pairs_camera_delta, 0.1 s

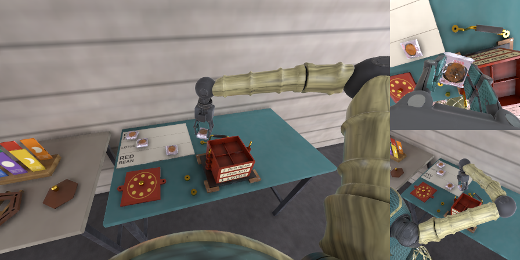R 43 4 748, 0 75 67, 95 22 -24, 51. Base. Head -10 41. Camera 695, 0 -75 -66

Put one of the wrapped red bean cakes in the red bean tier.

position x=+23 y=+0 z=-19 rotation rx=+0.0 ry=-6.4 rz=-6.3 grip=-2 | base forward=+0 left=+0 turn_left=+0.0 | head pan=+0.1 tilt=+0.0
